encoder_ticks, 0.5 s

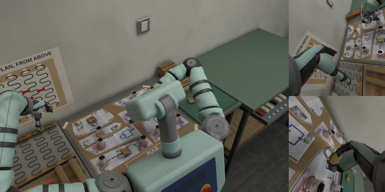R joints 126 51 -100 125 113 -118 144, 478 -130 890, -8 -35 -93, 97 -22 0, 35, tips 13 14 105, 17 62 105, 3 62 105. L joints 104 102 -45 100 154 -106 29, 466 330 1141, 0 0 -100, -77 64 0, 81, tips 13 10 103, 18 -89 104, 3 -90 105. Torso joints 131. Base. Camera -291 334 1800, 65 -39 -65, -53 -84 -3
3481,2631,914,3471,3336,710,3691,35,13,14,105,17,62,105,3,62,105,3228,3209,1536,3184,3795,847,2376,81,13,10,103,18,-89,104,3,-90,105,131,0,0,2048

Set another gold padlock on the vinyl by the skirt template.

3400,2441,991,3336,3212,740,3568,20,13,34,100,17,49,102,4,55,103,3229,3208,1536,3185,3795,847,2378,81,13,10,103,18,-89,104,3,-90,105,131,0,0,2048
